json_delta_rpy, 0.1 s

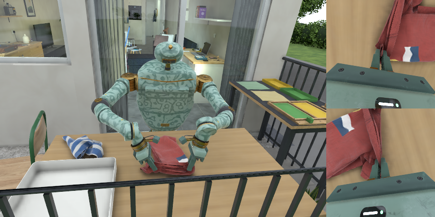R 652 -78 824, 8 49 -87, 100 -1 8, 4. L 664 80 837, 8 -26 -96, -100 -1 -8, 7. Base. Camera 1360 -95 1461, -90 6 -43, 4 100 4

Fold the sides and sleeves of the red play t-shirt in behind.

{"right": {"position": {"x": 5.7, "y": 0.3, "z": -4.9}, "grip": 0.02}, "left": {"position": {"x": 7.0, "y": 0.4, "z": -6.8}, "grip": 0.07}}
